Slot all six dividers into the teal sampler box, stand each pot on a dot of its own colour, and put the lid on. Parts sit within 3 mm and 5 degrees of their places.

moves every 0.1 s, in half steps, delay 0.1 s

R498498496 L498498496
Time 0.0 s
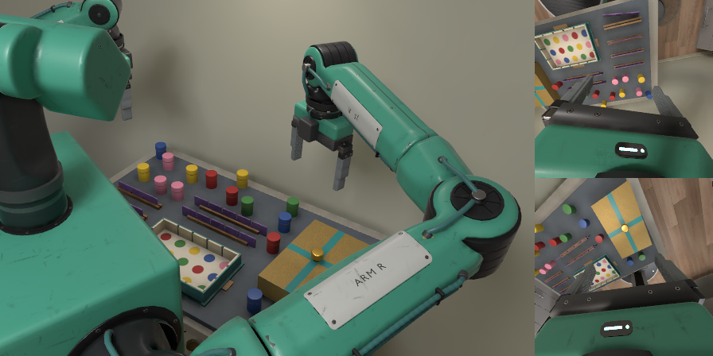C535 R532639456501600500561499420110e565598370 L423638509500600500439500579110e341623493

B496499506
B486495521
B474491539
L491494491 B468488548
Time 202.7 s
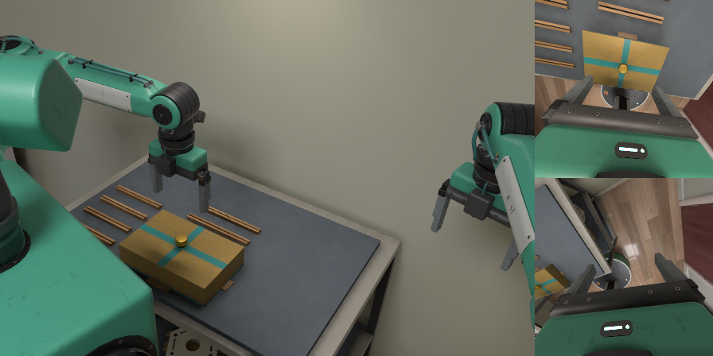C535 R590639407500600500572499430110e579607318 L464666465500600501585500447110e377611499

hold
hold
hold
hold
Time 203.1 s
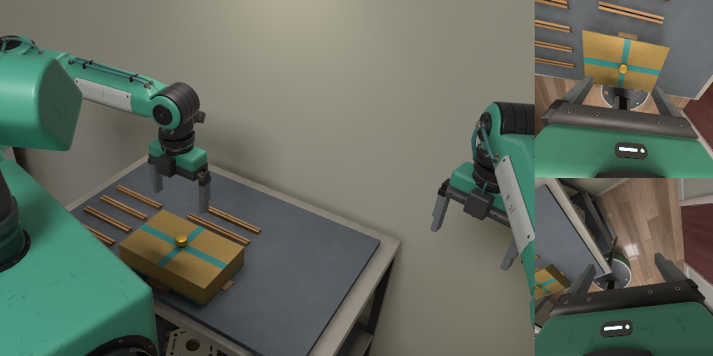C535 R590639407500600500572499430110e579607318 L464666464500600501585500447110e377611499

hold
hold
hold
hold
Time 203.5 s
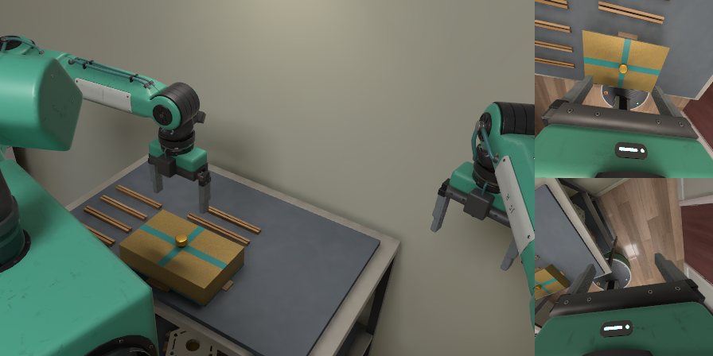C535 R590639407500600500572499430110e579607318 L464666464500600501585500447110e377611499

done
